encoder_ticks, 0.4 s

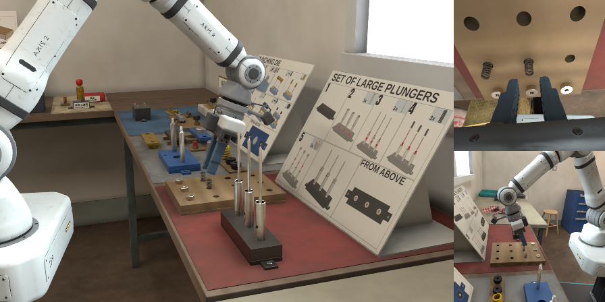R joints -21 31 102 4 69 8, 476 177 67, -37 -7 -93, 19 -98 0, 24. Torso joints 363. Camera 403 -899 392, 10 96 -26, 99 -11 -2
1807,2401,3208,2095,2833,2140,24,363

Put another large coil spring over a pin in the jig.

1809,2420,3216,2097,2805,2136,24,363
